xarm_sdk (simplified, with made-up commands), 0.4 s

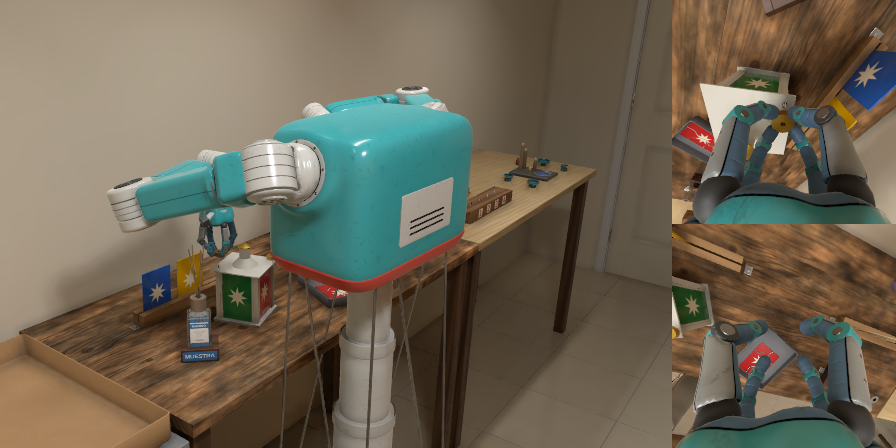R 435 -248 266, 30 3 -95, -35 -92 -14, 50, tips 0 -32 123, 32 0 123, 0 32 123, -32 0 122. L 403 76 187, 0 0 -100, 25 97 0, 20, tips 0 15 123, 17 0 122, 0 -18 122, -17 0 122. Base. Camera -800 1154 829, 58 -74 -33, -78 -62 3
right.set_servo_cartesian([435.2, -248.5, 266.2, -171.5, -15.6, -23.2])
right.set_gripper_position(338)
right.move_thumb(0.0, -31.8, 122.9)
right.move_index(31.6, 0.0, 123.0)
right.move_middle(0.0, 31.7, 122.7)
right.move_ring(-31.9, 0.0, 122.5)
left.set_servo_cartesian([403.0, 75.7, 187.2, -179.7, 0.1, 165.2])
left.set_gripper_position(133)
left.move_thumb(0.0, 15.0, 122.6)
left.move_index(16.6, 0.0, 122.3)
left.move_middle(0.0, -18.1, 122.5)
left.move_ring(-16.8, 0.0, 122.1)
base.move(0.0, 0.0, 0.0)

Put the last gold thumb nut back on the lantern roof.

right.set_gripper_position(339)
right.move_thumb(0.0, -31.9, 122.9)
right.move_index(32.2, 0.0, 122.9)
right.move_middle(0.0, 31.8, 122.6)
right.move_ring(-32.0, 0.0, 122.4)
left.set_servo_cartesian([404.9, 75.4, 176.9, -179.4, 0.4, 168.5])
left.set_gripper_position(32)
left.move_thumb(0.0, 4.9, 117.3)
left.move_index(3.5, -1.0, 116.2)
left.move_middle(0.0, -3.0, 114.9)
left.move_ring(-3.8, -1.0, 116.1)
base.move(0.1, 0.0, 0.0)
